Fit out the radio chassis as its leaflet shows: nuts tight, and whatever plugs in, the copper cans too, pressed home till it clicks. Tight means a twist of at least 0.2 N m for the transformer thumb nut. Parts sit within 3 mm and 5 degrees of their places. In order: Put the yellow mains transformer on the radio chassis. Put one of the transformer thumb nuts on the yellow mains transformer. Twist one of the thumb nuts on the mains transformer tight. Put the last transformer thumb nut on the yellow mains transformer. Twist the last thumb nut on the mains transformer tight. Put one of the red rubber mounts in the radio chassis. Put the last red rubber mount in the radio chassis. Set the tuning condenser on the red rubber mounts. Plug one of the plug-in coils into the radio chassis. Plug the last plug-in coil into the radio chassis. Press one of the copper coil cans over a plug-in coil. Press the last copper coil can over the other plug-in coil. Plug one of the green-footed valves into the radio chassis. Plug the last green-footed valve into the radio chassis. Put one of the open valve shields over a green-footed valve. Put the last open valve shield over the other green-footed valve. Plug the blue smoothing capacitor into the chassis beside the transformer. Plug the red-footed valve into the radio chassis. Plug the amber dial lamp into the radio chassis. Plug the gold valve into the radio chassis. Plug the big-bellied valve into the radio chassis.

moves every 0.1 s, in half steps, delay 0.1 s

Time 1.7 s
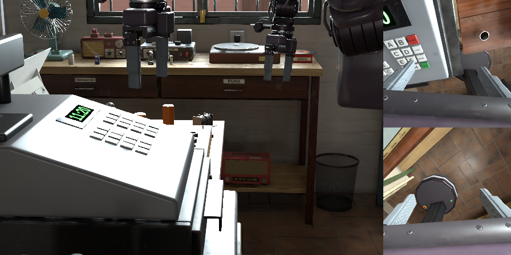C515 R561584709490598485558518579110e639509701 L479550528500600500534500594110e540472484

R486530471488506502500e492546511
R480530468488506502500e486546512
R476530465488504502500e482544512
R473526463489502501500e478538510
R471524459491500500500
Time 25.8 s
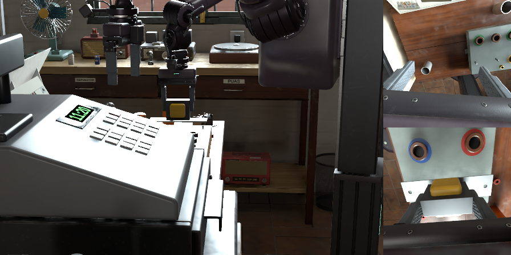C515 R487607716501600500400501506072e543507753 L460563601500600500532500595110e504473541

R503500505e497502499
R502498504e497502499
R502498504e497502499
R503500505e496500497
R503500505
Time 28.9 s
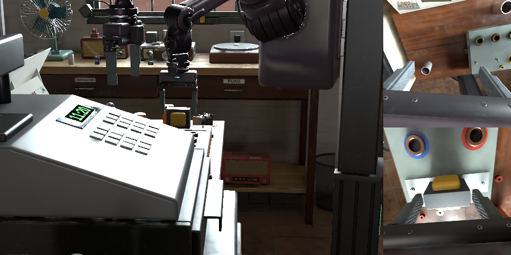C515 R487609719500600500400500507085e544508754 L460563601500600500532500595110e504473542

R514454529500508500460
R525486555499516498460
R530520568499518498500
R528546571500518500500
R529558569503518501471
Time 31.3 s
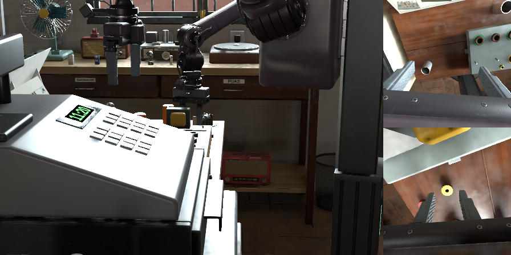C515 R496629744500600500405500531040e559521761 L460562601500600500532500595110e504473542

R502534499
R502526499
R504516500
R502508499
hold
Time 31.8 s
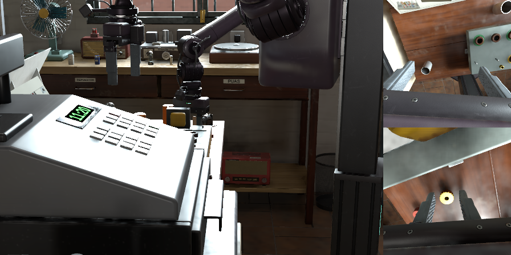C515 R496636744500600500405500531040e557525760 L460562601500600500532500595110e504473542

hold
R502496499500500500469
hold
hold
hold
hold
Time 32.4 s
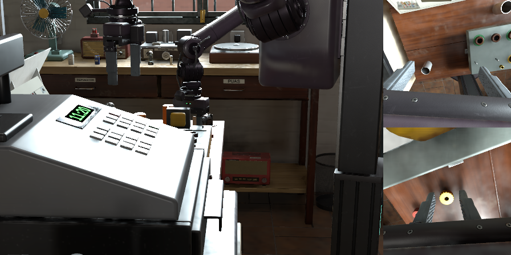C515 R496636744500600499405500531040e557525760 L460562601500600500532500595110e504473542

hold
hold
hold
R502496499
R501482497
R501464497
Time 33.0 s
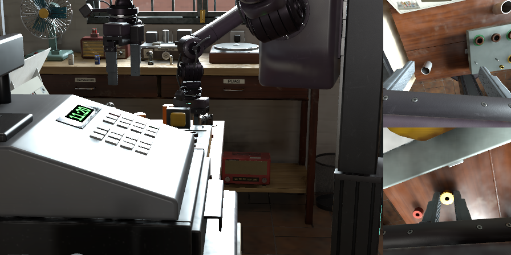C515 R496636744500600500405500531021e557525760 L460562601500600500532500595110e504473542

R502446495500498500500
R504432491500494500500
R506420481502490499500
R509414470500488500500
R513416457500488500500e512472500
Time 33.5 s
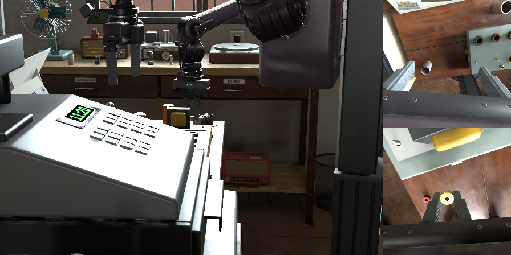C515 R497618741500600500403500526021e562521762 L460562601500600500532500595110e504473542

R517426443500488500500e504472498
R521440429499488498500e494476497
R524454419499488498500e479470491
R525482416499486498500e469472490
R523512421500488500500e463492491
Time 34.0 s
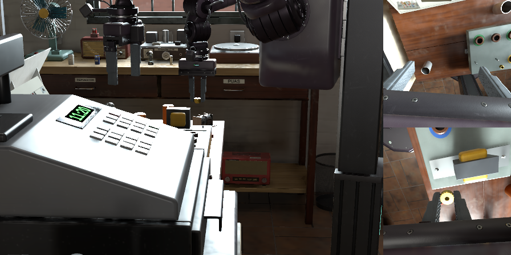C515 R502602724499600500401499514021e563513761 L460562601500600500532500595110e504473542

R516540446500490500500e461510492
R510556472500490500500
R506554490
R504538498498498501500
R503518501
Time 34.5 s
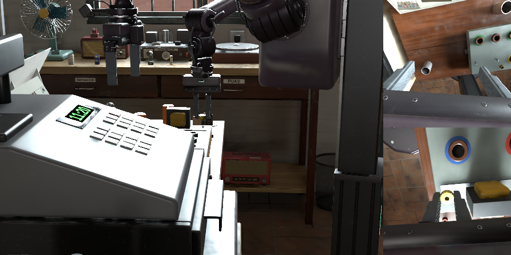C515 R505614713500600500400500506021e555515759 L460563601500600500532500595110e504473542

R502504499
hold
hold
hold
R502500504
R504502507
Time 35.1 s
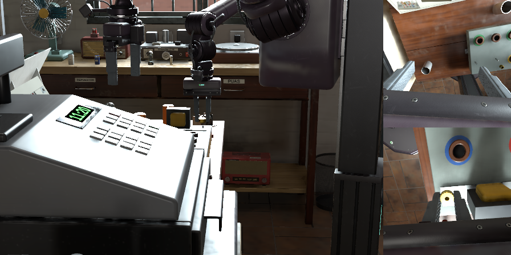C515 R505615713500600500400500506021e555516759 L460562601500600500532500595110e504473542

R504504507
R504504507
R501504506
R501504506
R504504507
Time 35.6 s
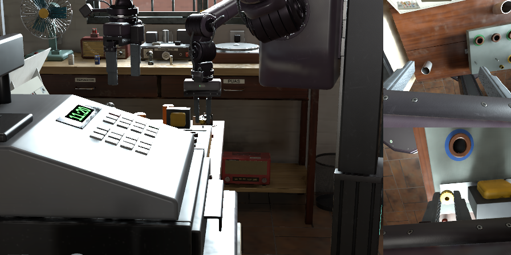C515 R505616716500600500400500506021e556517760 L460562601500600500532500595110e504473542

R504504507
R502504504
R502506499
R502508499
R502508499
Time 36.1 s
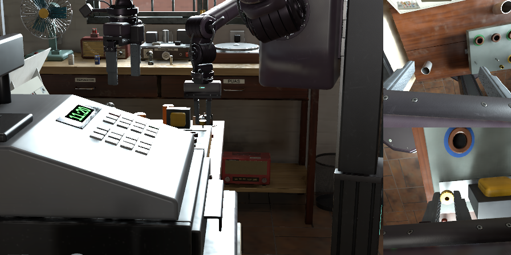C515 R505618717500600500400500506021e557517760 L460562601500600500532500595110e504473542

R502506499
R502506499
hold
hold
hold
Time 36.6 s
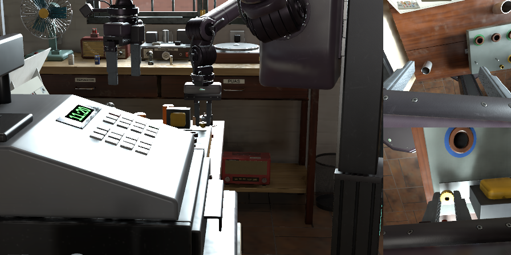C515 R506619717500600500400500506021e556518760 L460562601500600500532500595110e504473542

R500504500500544500500
R502504499500588500500
R500504500502602499500
R500504500502602499500
R500504500500602500500e500508500
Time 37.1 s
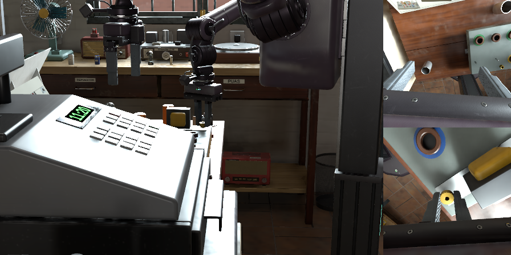C515 R506619717500600500422500563021e557520760 L460562601500600500532500595110e504473542

R500504500500604500500
R500504500500604500500
R500504500500602500500
R498504501502604499500e495506498 Le497500504
R498504501502596499515
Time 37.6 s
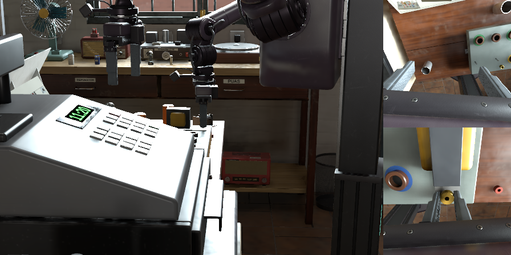C515 R506619717500600500508500600021e558523761 L460562601500600500532500595110e504473542

R498504501500560500509
hold
hold
hold
hold
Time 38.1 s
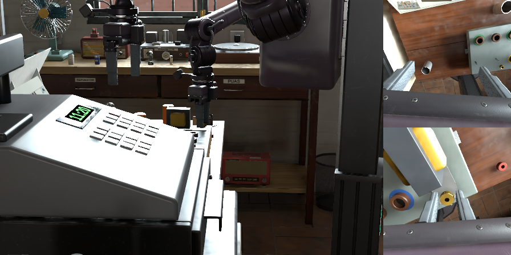C515 R505620717500600500543500590030e558524761 L460563601500600500532500595110e504473542

hold
hold
R504498498
hold
hold
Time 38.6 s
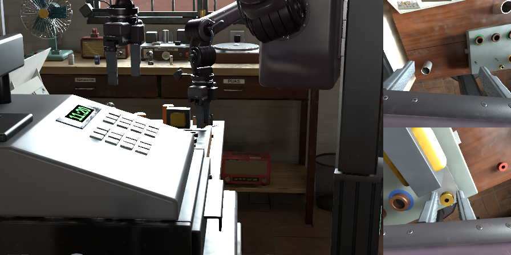C515 R506620717500600500543500590030e558524761 L460562601500600500532500595110e504473542

hold
hold
R502498499500454500500
R502498499501408502500e492490498
R502498499501394502500
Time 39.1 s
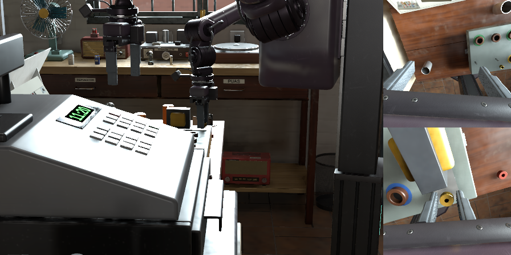C515 R505620717500600500520500598030e558524761 L460562601500600500532500595110e504473542

R502500499500392500500
R502500499498392501500e491488496
R502498499498392501500
R502498499500392500500
R504500498500392500500
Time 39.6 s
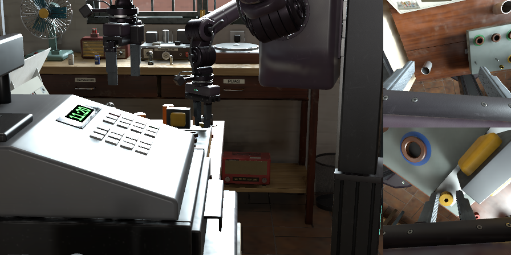C515 R505620717500600500425500567030e557520760 L460563601500600500532500595110e504473542

R502498499501390502500
R502498499499390503500e494488497
R502498499498392501500
R502498499500392500500
R502500499500392500500e492492498
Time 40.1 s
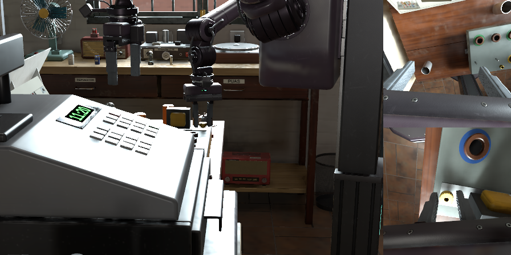C515 R505620717500600500405500468030e556518760 L460562601500600500532500595110e504473542

R502500499498392501500
R502498499498392501500e500506500
R503498501501392502500
R504500500501392502500
R502498499498392501500
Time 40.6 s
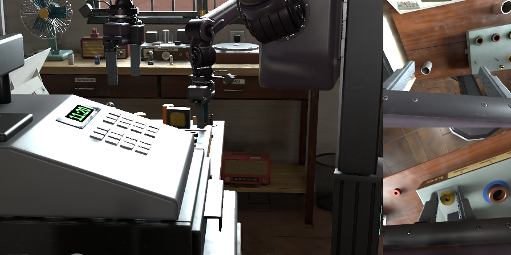C515 R505620717500600501480500402030e556518760 L460562601500600500532500595110e504473542

R502498499498392501500
R502498499500392500500
R502498499500390500500
R502500499498398501500e501508502
R502500499498438501500
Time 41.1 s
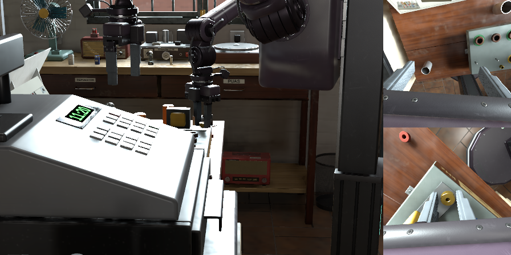C515 R505620717500600500574500433030e555517760 L460562601500600500532500595110e504473542

R502500499500480500500
hold
R502498499501500502478
hold
hold
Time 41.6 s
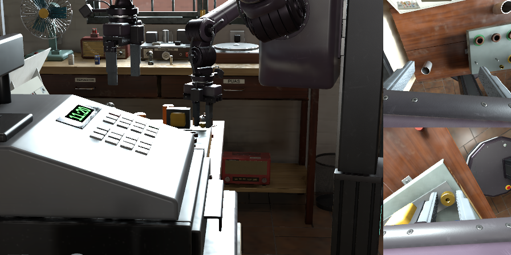C515 R505620717500600500585500448030e556518760 L460563601500600500532500595110e504473542

hold
hold
hold
R500498500500508500500
R500498500500546500500
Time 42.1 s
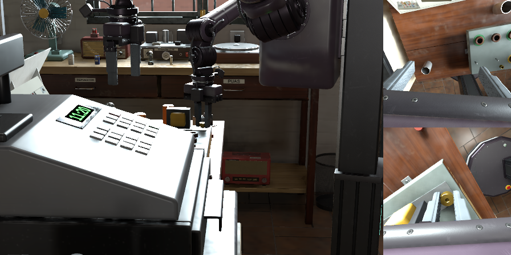C515 R506620717500600500585500447021e556518760 L460562601500600500532500595110e504473542

R500498500500588500500
R500498500500606500500
R500498500502610499500
R500498500502610499500
R500498500500610500500
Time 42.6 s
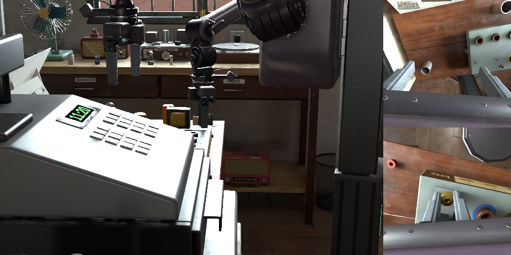C515 R506620717500600500515500401020e557521760 L460562601500600500532500595110e504473542

R500498500500610500500e499506498
R500498500502610499500
R501498502502610499500
R501498502500610500500
R501498502502610499500e497504499 Le497500504
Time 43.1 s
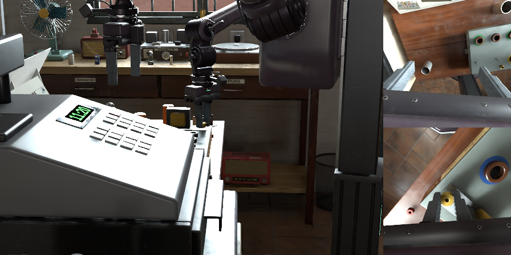C515 R506620717500600500422500438020e558523761 L460562601500600500532500595110e504473542

R501498502502610499500
R501498502502610499500
R501498502502610499500
R501498502502610499500e495504498
R501498502502608499500
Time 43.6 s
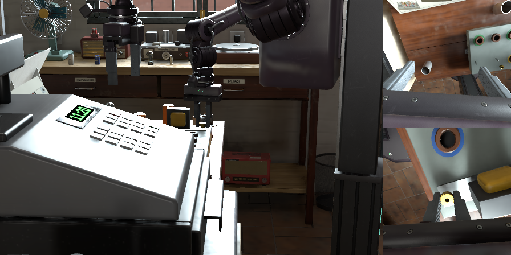C515 R506620717499600500407500537020e559526761 L460562601500600500532500595110e504473542

R501498502501608497500
R501498502501610497500e496502500
R501498502502610499500
R501498502502610499500
R501498502500610500500
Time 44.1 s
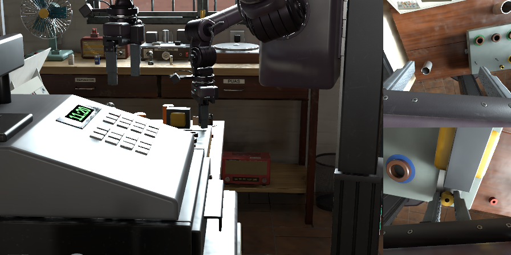C515 R505620717500600500486500599020e559527761 L460562601500600500532500595110e504473542

R501498502500602500515
R501498502502562499511e496500500
R501498502500520500500
hold
R504498498500500500500
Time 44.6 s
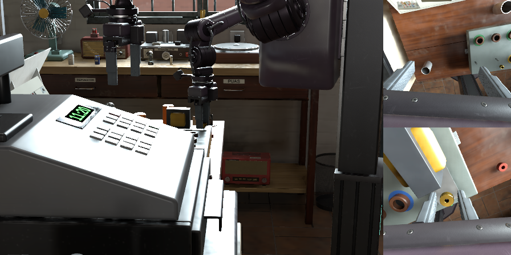C515 R505620717500600500543500590035e560528761 L460563601500600500532500595110e504473542

R504498498
hold
hold
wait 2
R502498499500454500500
R502498499500408500500
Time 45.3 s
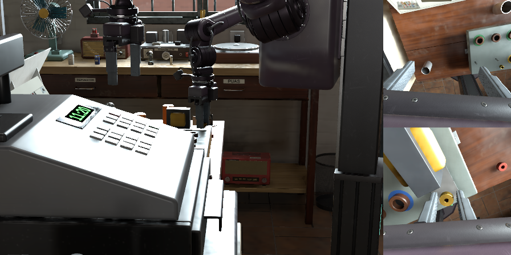C515 R505620717500600500543500590031e560528761 L460562601500600500532500595110e504473542

R502498499500392500500e493490499
R502500499500392500500
R502500499498392501500
R504500498498390501500
R502498499501392502500e493490499
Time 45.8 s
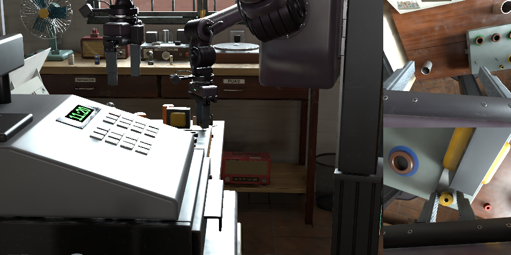C515 R505620717500600500450500586031e559527761 L460563601500600500532500595110e504473542

R502498499501392502500
R502498499500392500500
R504498498500392500500e493490499
R502498499498390501500
R502498499498390501500
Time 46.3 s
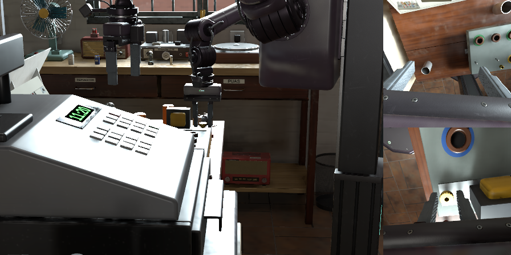C515 R506620717500600500400500500031e558525761 L460562601500600500532500595110e504473542

R502500499500392500500
R502498499501392502500e492488498
R500498500499392503500
R502498499498392501500
R504500498500392500500
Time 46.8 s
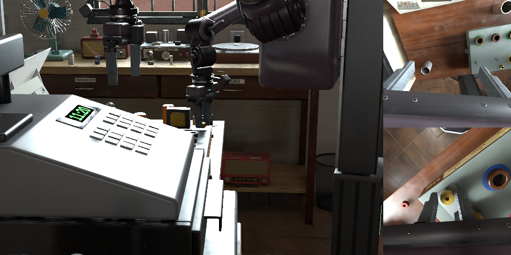C515 R505620717500600500451500413031e558522761 L460563601500600500532500595110e504473542

R502500499500392500500e489490497
R502498499498392501500
R502498499498392501500
R502498499500392500500e489486497
R502498499501398502500
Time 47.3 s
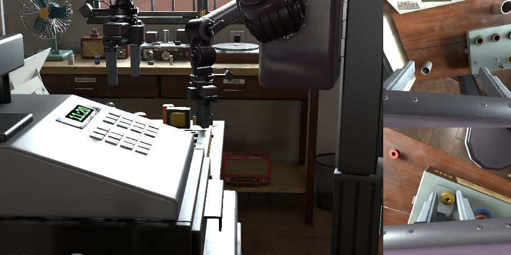C515 R506620717500600500550500413031e557521760 L460563601500600500532500595110e504473542

R501498497499438503500
R502500499500480500500
hold
R502500499500500500478
R502498499
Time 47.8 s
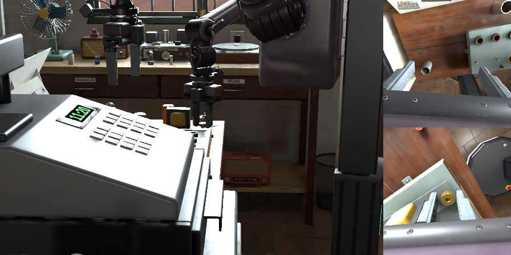C515 R505620717500600500585500447031e556519760 L460562601500600500532500595110e504473542

hold
hold
hold
hold
R500498500500508500500
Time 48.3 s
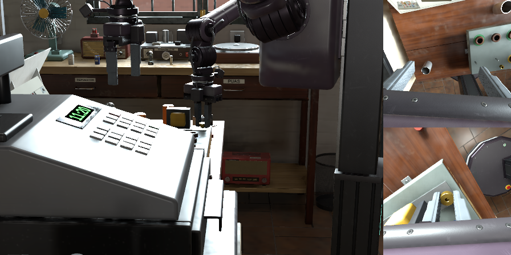C515 R506620717500600500585500447021e556519760 L460562601500600500532500595110e504473542

R500498500500546500500
R500498500500588500500
R500498500502606499500e501508502
R501498502502610499500
R501498502502608499500e497504499
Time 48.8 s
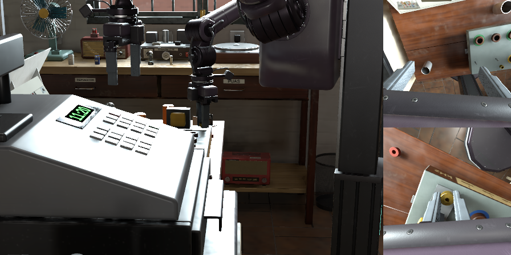C515 R506620717500600500535500406020e557521760 L460563601500600500532500595110e504473542

R501498502502608499500
R501498502503610501500
R501498502503610501500
R501498502502608499500e497504499 Le497498504
R501498502502608499500
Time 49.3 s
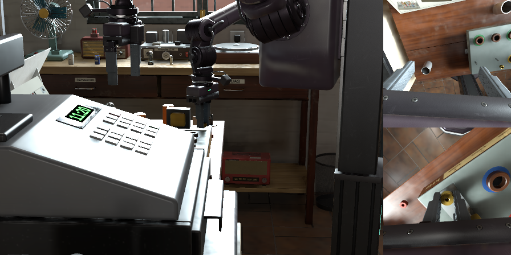C515 R506620717500600500436500423020e558523761 L460562601500600500532500595110e504473542

R501498502502608499500
R501498502502610499500
R501498502502610499500e496502500
R501498502502608499500
R501498502502608499500
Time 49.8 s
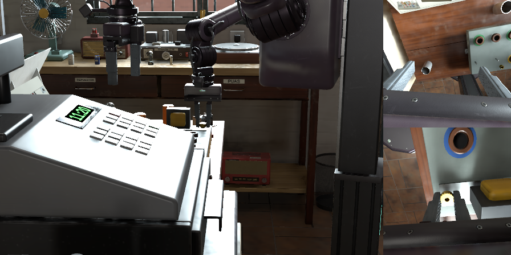C515 R506620717500600500401500517020e559525761 L460562601500600500532500595110e504473542

R501498502502610499500
R501498502502610499500
R501498502500608500500e497500499
R501498502500608500500
R501498502502610499500
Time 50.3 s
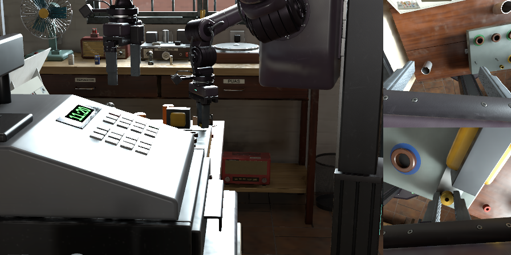C515 R506620717500600500465500594020e559527761 L460563601500600500532500595110e504473542

R501498502500610500500
R501498502500600500515
R501498502502562499511
R501498502500522500500
hold
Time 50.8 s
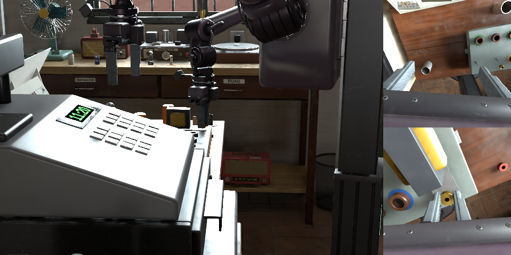C515 R506620717500600500543500590021e560529761 L460562601500600500532500595110e504473542

hold
hold
hold
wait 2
R502498499500454500500e489490497
R502498499500406500500
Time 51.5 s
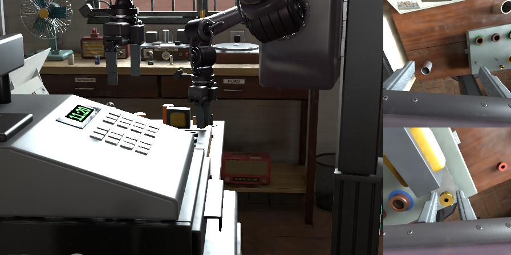C515 R505620717500600500544500590031e560529761 L460562601500600500532500595110e504473542

R500498500500392500500
R502500499500392500500
R502498499498392501500
R504498498498392501500e495492498
R504498498501392502500
